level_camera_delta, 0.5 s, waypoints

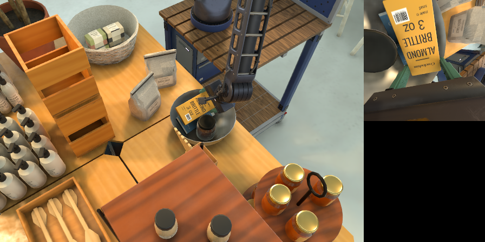R 100 914 724, -33 83 46, -49 -56 67, 74. Camera 1758, 0 82 57, 100 0 0

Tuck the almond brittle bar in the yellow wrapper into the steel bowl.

R500534500500500500511
